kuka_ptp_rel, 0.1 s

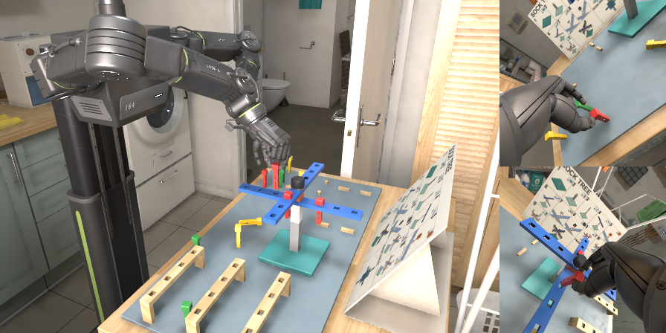R joints 109 23 -118 109 61 -65 98, 531 -37 1084, 0 0 -100, 100 -2 0, 7, tips 13 25 104, 13 51 105, 6 37 52, -9 36 47, -18 35 43. L joints 78 75 -122 138 12 -59 90, 371 246 941, 0 0 -100, -100 4 0, 15, tips 13 -20 104, 13 -59 105, 6 -36 62, -9 -34 55, -18 -32 50. Torso joints 832. Base. Camera 860 -811 1476, -41 80 -43, 89 45 -2

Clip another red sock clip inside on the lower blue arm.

R: PTP_REL {A1 -0.17, A2 -0.22, A3 0.10, A4 -0.76, A5 1.02, A6 -0.15, A7 -0.55}
R: GRIP(0.0)
L: PTP_REL {A1 -1.24, A2 -0.90, A3 0.00, A4 -0.98, A5 -1.27, A6 -0.11, A7 1.47}
L: GRIP(15.8)
